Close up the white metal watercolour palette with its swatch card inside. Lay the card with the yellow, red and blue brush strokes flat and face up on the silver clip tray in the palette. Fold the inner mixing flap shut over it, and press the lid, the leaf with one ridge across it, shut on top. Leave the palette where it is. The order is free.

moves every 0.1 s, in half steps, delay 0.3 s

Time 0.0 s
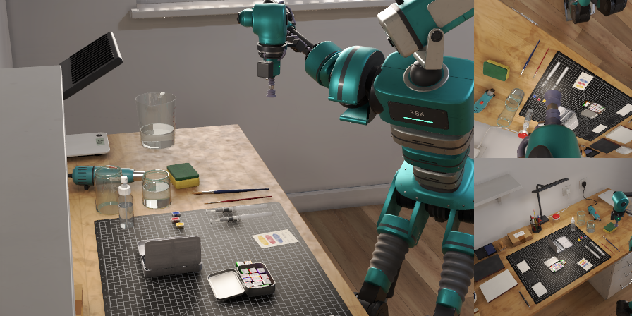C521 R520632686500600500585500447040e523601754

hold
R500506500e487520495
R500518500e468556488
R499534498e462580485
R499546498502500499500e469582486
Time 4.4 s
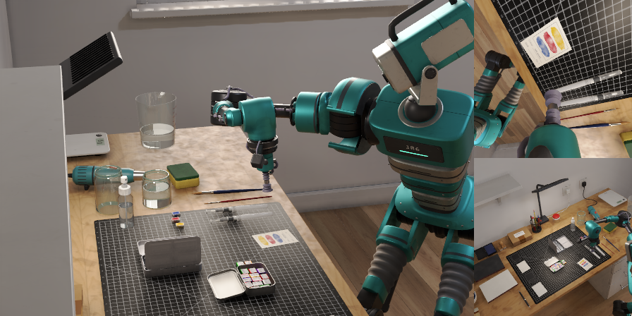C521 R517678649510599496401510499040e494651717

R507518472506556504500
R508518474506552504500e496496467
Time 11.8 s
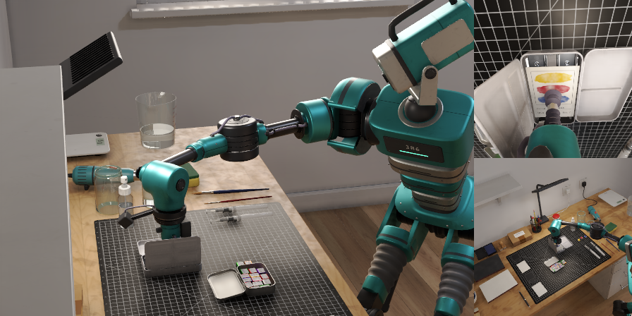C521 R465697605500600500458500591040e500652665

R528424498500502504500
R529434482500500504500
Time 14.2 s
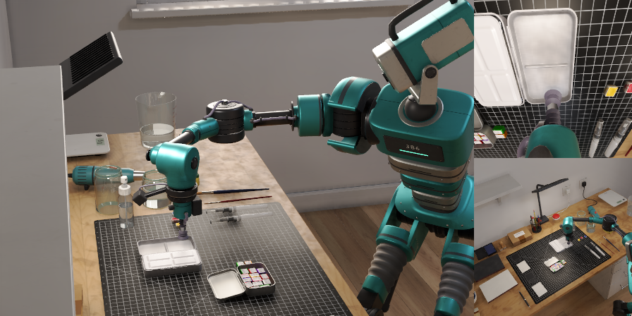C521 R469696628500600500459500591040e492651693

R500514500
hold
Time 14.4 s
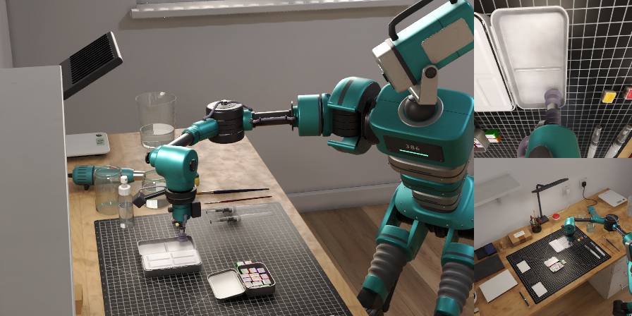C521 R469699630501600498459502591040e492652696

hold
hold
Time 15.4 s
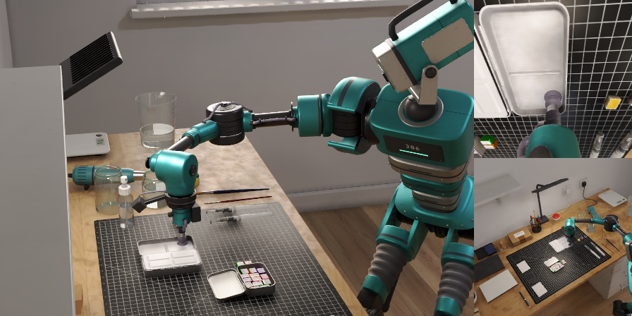C521 R469701630501600498459502591000e492654696

R498484501534500506500
R498482501537498509500
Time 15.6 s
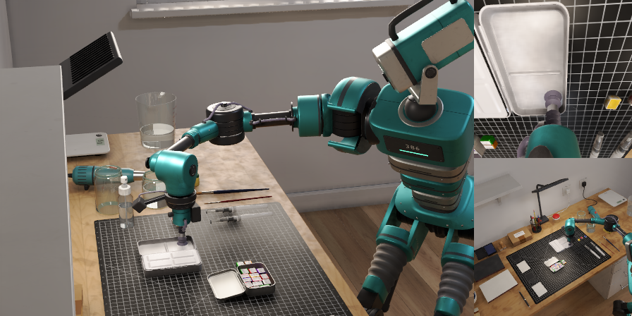C521 R469701630501600499459501591000e492654696

R500480500539498508500
R501480497539500508500
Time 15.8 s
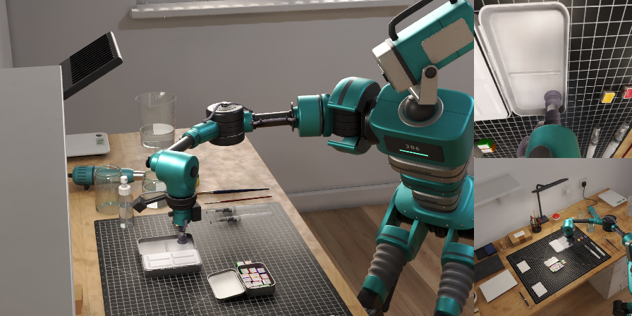C521 R469700630499600510459491591000e492653693

R502482495539500508500
R502482495539500508500
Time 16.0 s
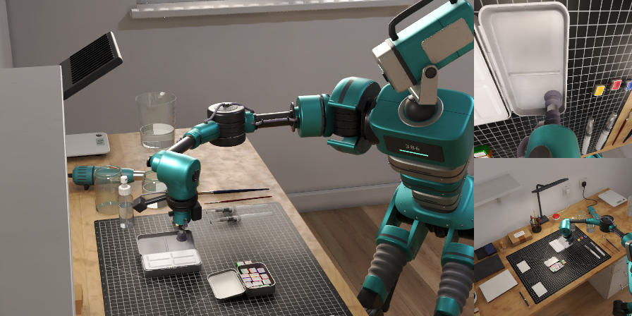C521 R469698630495597524459476588000e493651687

R502482495539498508500e523482432
R499484494538498506500e530476433
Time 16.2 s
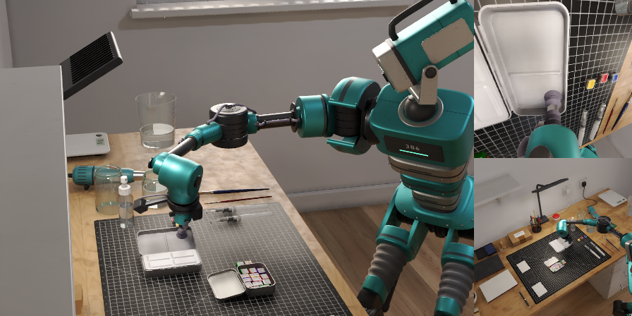C521 R469695630492592538461463584000e494649680

R497484493536494507500e534478431
R492484493537486509500e537486437
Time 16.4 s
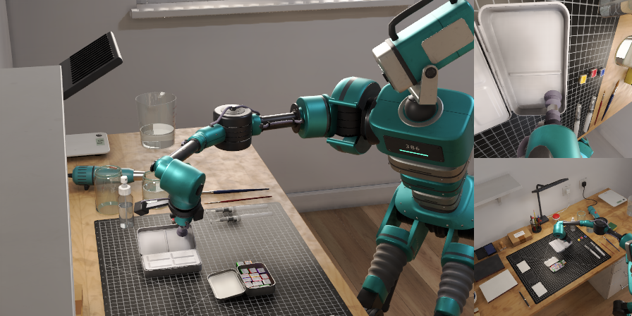C521 R469693629490586551462449577000e497648673

R489486492538482511500e540494439
R489486490536480512500e539500442
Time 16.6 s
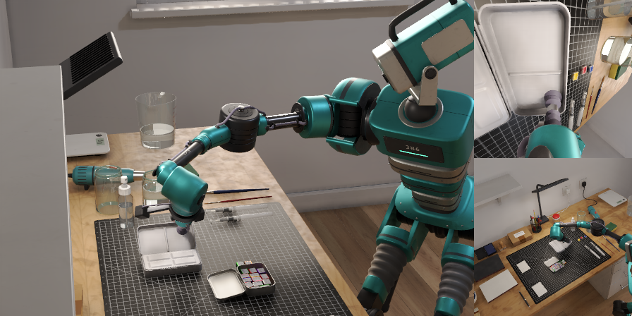C521 R469692629487577562462438569000e500645666

R489488490537480514500e538510449
R490488489535480514500e534516455
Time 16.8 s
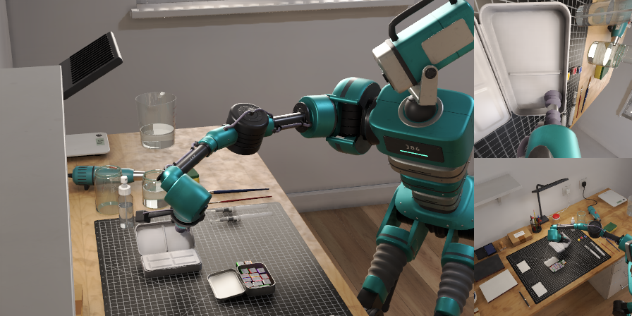C521 R468690628480567571461428557000e504644659

R493490485535480514500
R493490485536480516500
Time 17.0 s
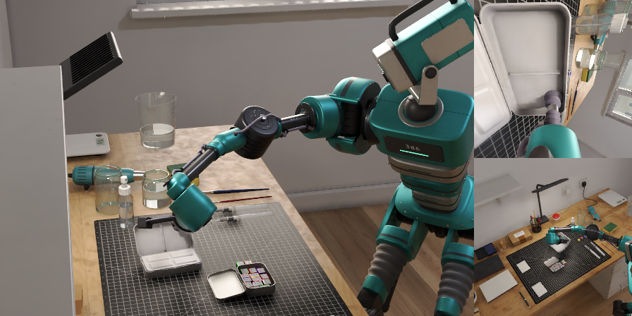C521 R467688627472556578461419544000e509644653

R495492485534480517500
R499494483533480520500
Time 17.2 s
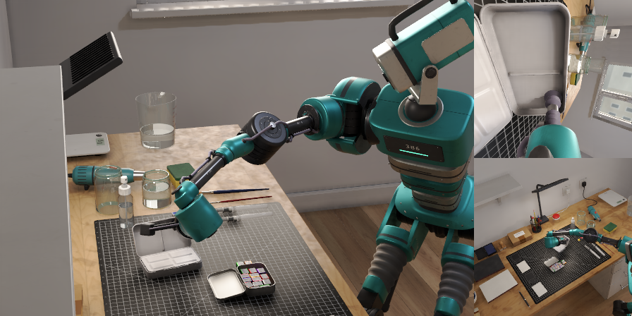C521 R466687626465546582463413533000e513645648

R501496479533484520500
R508498474533490520500
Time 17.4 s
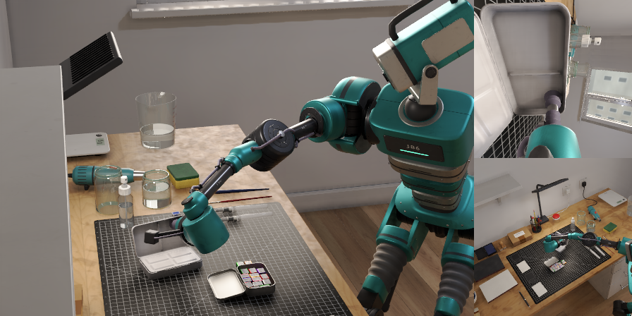C521 R465685624455529584468406515000e516648644

R511500477525496515500e554570473
R508502489512498507500e527538487
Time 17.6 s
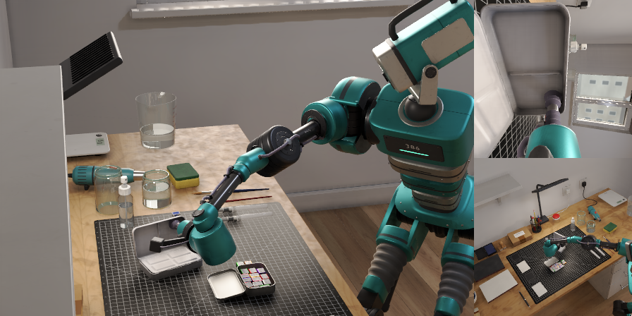C521 R465685622448518584473404504000e519650641

hold
hold
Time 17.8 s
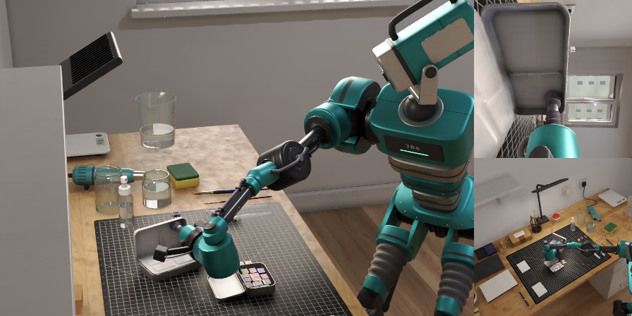C521 R466684619444501583482402489000e525657638

hold
R500504500499500498530
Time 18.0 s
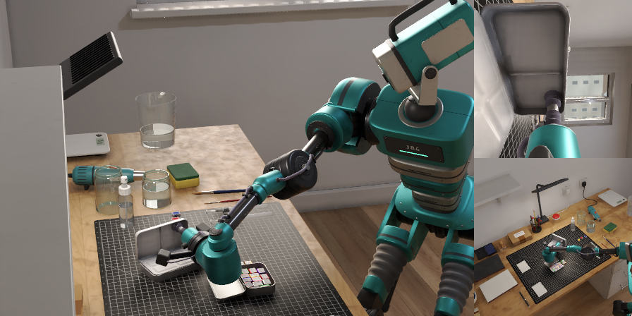C521 R467684618444497583484402485000e528662636

R501502497496498497500
R508502489488498493500
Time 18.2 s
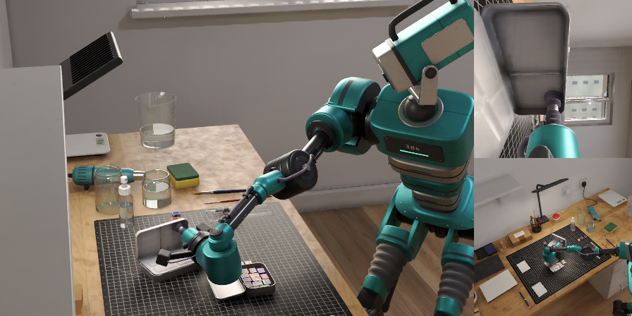C521 R467684618444497583484402485000e529662636

R515500480479500488500
R516490477474502481500
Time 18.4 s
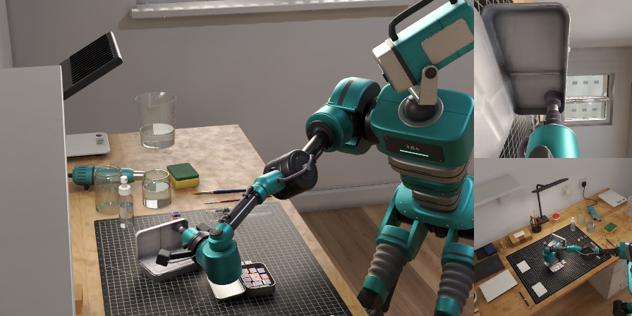C521 R467684618443497582484402486000e529662636

R511482482470502479500
R504470494468502479500
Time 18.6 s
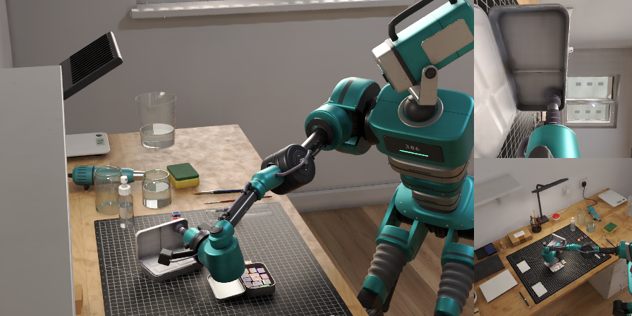C521 R468684617443504582480402491040e527659636

R496462506468500479500
R482466524468500479500
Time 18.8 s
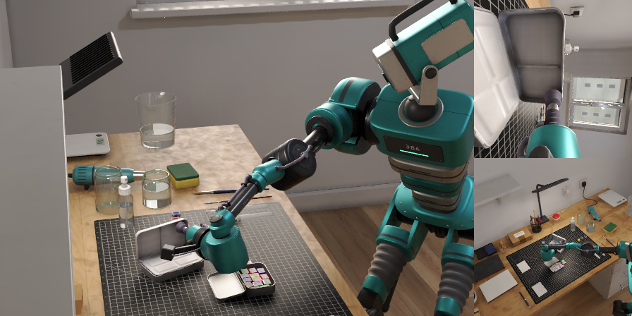C521 R469683615444513582475403499040e528656636

R471476538468502478500
R468490541468502478500
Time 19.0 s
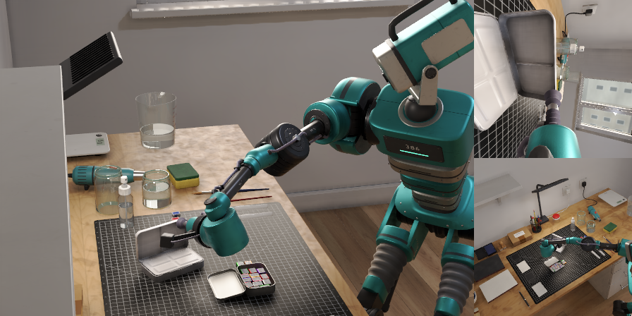C521 R470679614446530579466407513040e524648638

R472504539468500479500
R477516531468500479500
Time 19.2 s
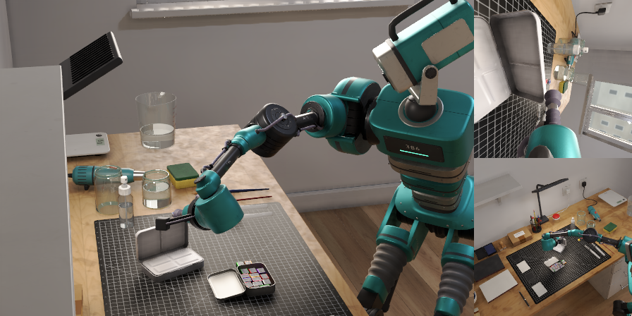C521 R467675617449544574458412524040e517639644

R481524522468500479500
R489524510468500479500
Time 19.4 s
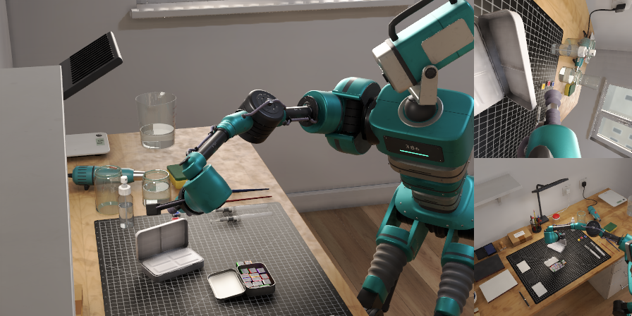C521 R464675621454557568451420534040e511634652

R496522497468500478500
R509514481468500478500
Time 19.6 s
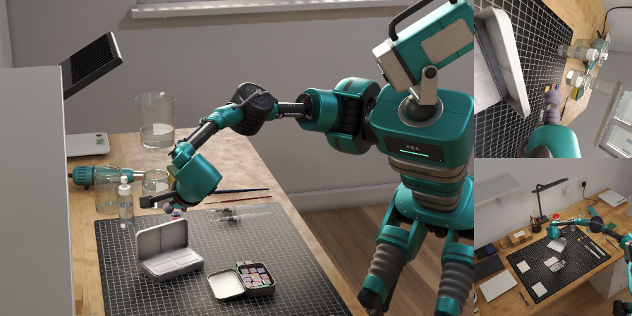C521 R462676624457565563446426541040e506632659

R519506465468500479500
R523506459468502479500
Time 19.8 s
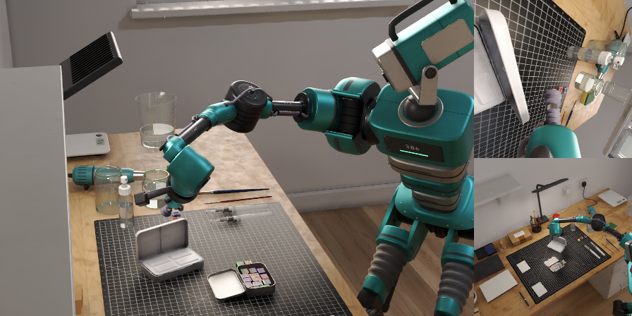C521 R461679625463576554441436549040e503632665

R523510459468502479500
R523518459468500479500
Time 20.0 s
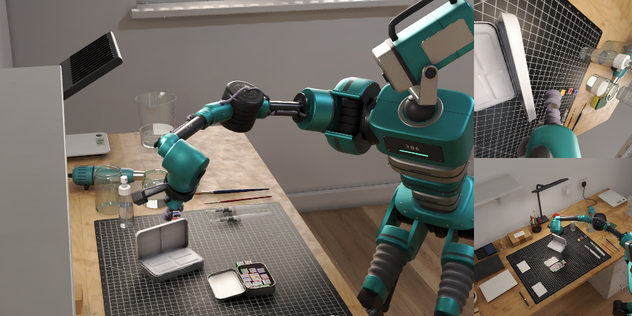C521 R462681622472586542435451558040e501633667

R523526459471500480500
R520536462472500482500
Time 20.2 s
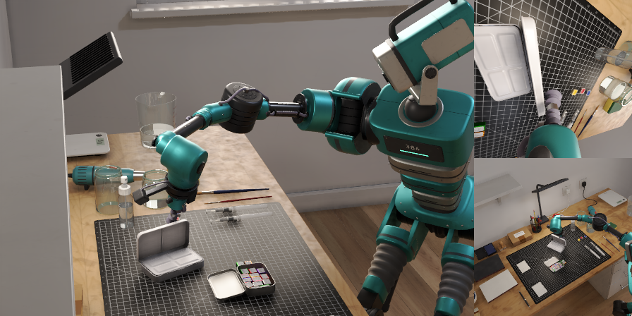C521 R464681619477591534433460562040e501634668

R515542466475500483500
R512538474478500486500
